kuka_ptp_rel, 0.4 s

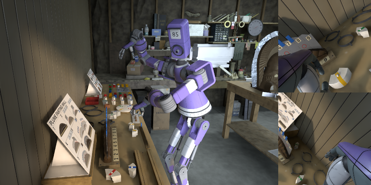R joints 127 81 -49 112 -84 111 -149, 337 -371 535, 1 1 -100, 100 0 1, 96, tips 15 -12 123, 21 106 124, 4 106 125, -13 107 122. L joints 84 14 -100 118 19 -89 91, 376 -89 110, 8 -2 -100, -95 29 -8, 10, tips 18 -29 106, 18 -66 108, 6 -43 74, -10 -40 66. Torso joints 486. Base. Camera 986 1230 737, -41 -87 -28, -90 43 1

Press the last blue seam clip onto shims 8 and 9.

L: PTP_REL {A1 -6.03, A2 -0.92, A3 -5.69, A4 -1.20, A5 -8.24, A6 -0.08, A7 3.90}
L: GRIP(10.5)
